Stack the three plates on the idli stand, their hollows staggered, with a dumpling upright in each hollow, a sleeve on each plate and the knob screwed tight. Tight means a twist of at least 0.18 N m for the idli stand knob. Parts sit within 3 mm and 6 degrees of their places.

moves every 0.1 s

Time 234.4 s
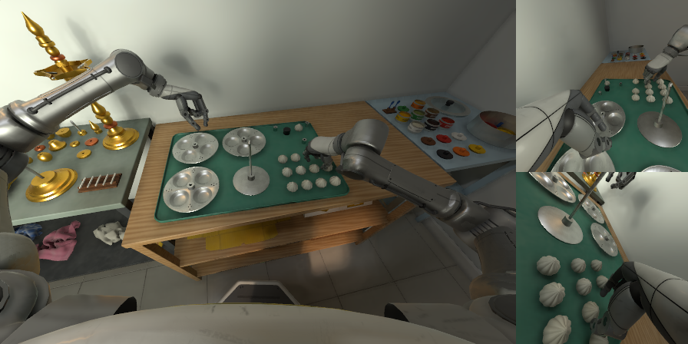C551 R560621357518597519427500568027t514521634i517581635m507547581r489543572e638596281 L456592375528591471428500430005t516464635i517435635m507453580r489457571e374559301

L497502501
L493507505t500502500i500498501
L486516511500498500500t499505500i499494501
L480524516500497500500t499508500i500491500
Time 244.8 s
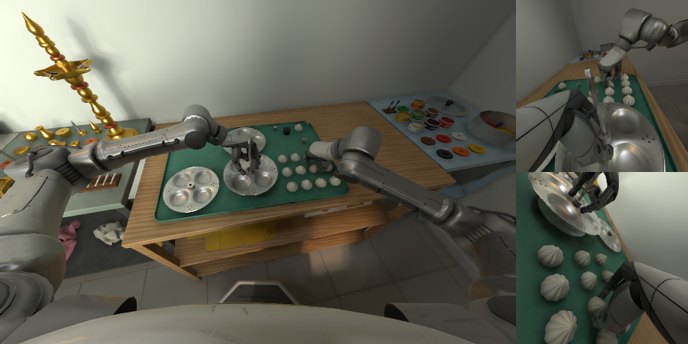C551 R561628359518597519427500568015t515529634i517572635m507548570r489546562e637599279 L499618348522591466416500445023t514477634i516424636m507452576r489457571e388579310

R499498499t499506498 L499500499t500502501r500500501
R498494497500499500500t500506499 L498496501t500501501m500500502
R497487495500498500500t499506499 L496490504t500503501i500499500m500500502
R493479491500493500500t499506499 L493483514500500500500t500501500
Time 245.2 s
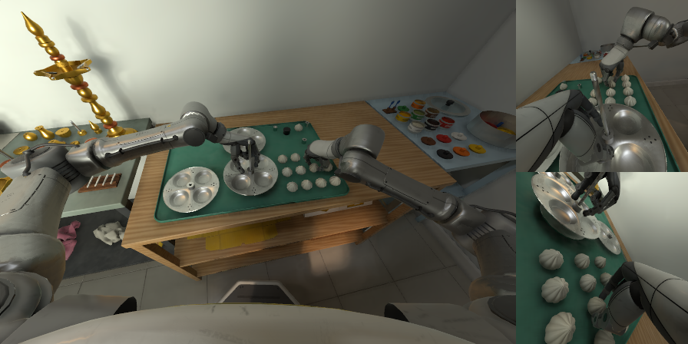C551 R560625358517597519426500567015t515529634i516572635m507548570r489546562e637598279 L498616349522591466416500445025t514479635i517423636m507453579r489457571e388578310

R488473487500488500500t499506499 L491479524500501500500t500499500i500499500m500500502
R481473485500484500500t499506498 L489481537500502500500
R476476485500482500500t499506498 L489488546500503500500
R471481486500481500500t499506498 L490495550500503500500
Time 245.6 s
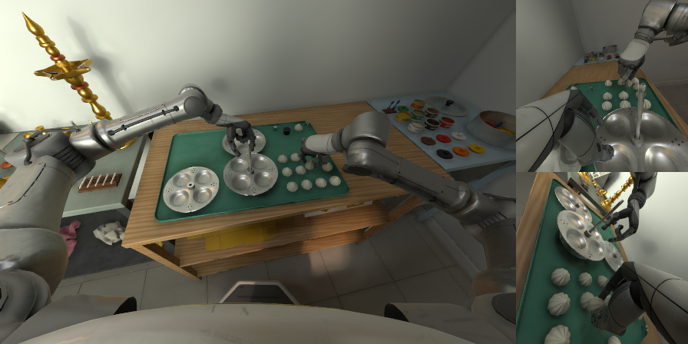C551 R551615352513596523412500548015t515529634i516572635m507548570r489546562e639591284 L493610366521591465415500448024t514477635i517422636m507453580r489457571e391573315

R468484485500480500500t499506499 L491501551501503500500e527494520
R467488485500480501500t499506499 L492508550501503501500
R466491485499480501500t498506499 L493512549501502501500
R465495486499480501500t499507499i501493499 L494515546501502500500
